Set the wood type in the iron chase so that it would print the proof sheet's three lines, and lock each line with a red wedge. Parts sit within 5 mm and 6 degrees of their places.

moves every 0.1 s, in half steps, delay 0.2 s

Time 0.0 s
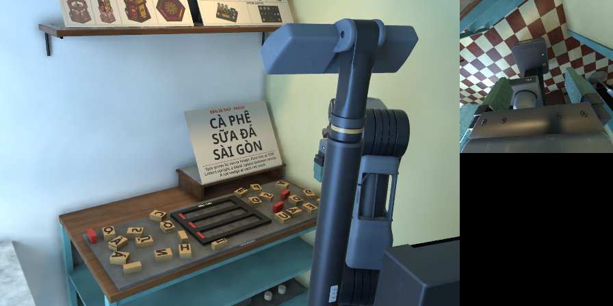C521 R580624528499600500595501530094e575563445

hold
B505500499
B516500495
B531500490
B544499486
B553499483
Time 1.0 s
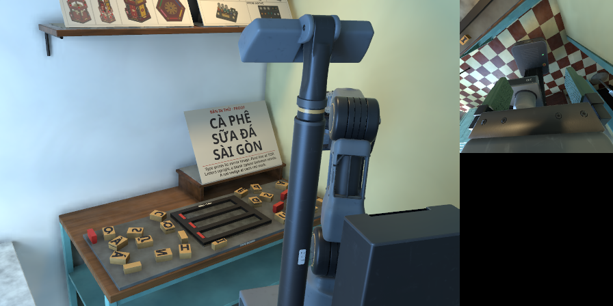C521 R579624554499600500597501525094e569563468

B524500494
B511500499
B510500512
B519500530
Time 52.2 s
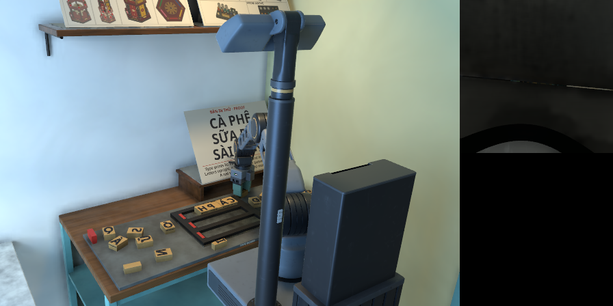C521 R519693641500600501561500579049e535600569

R500468500
R499456498500502500500
R495452493500506500500
R481462480500522500500
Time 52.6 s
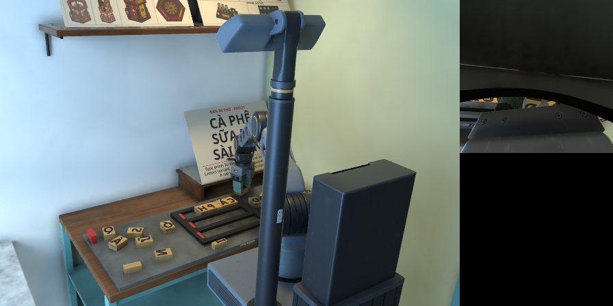C521 R519688641500600501561500579049e535598568

R463480463500542500500
R442490442501564502500
R426492424502582504500
R418492417502590506500
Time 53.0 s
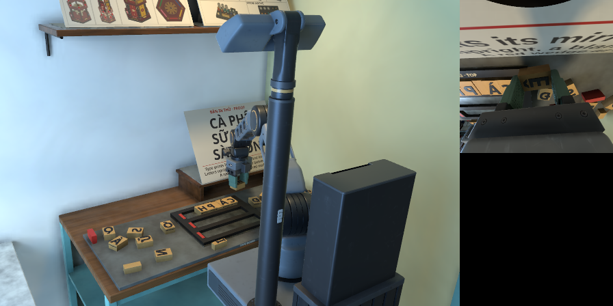C521 R514682635500600501577500563049e534592564

R419496419502592506500
R416498418500594506500
R418500417500592506500
R418504417500592506500
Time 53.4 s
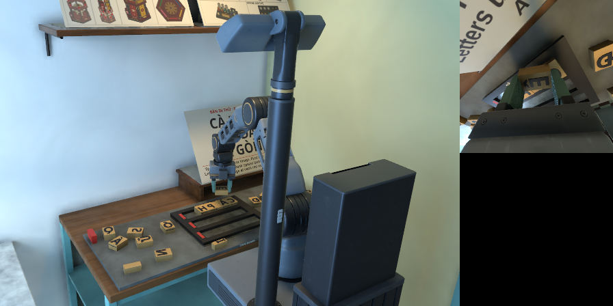C521 R494680615498600504600503492049e526582551

R419506419499592507500
R427510428499582507500
R441514440500568506500
R463520463500542504500
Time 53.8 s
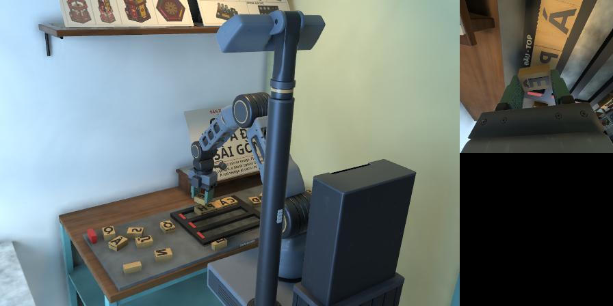C521 R477682597497600505573506432049e519579542

R482522482499522503500
R496522495
R500516500
R501508502
